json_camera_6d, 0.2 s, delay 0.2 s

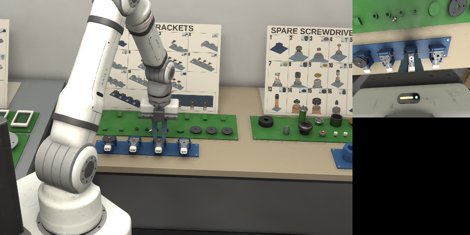R -51 56 1778, -2 85 53, 100 3 -2, 14. Base. Camera 1024, 2 -85 -52
{"arm": {"position": [-0.051, 0.056, 1.778], "rotation": [0.033, -0.524, 0.851, 0.999, 0.035, -0.017], "gripper": 0.014}, "base": [0.000, 0.000, 0.000]}

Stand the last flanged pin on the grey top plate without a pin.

{"arm": {"position": [-0.052, 0.040, 1.773], "rotation": [0.033, -0.524, 0.851, 0.999, 0.035, -0.017], "gripper": 0.023}, "base": [0.000, 0.000, 0.000]}
